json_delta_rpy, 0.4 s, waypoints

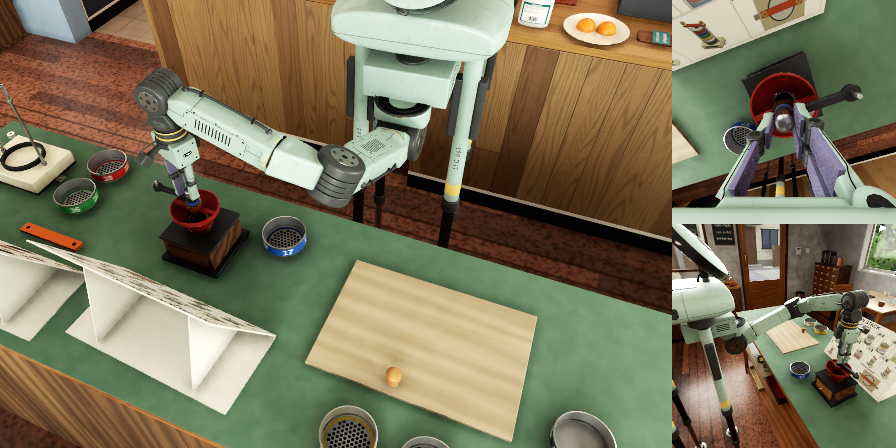R 577 -387 1002, 1 0 -100, -43 -90 0, 23. Base. Camera 1274 217 1812, -63 -24 -74, -33 94 -2

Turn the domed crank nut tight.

{"arm": {"position": {"x": -1.1, "y": 0.6, "z": 0.8}, "rotation": {"roll": 0.0, "pitch": 0.5, "yaw": -5.4}, "grip": 0.10}, "base": {"forward": 0.2, "left": -0.1, "turn_left": 0.0}}
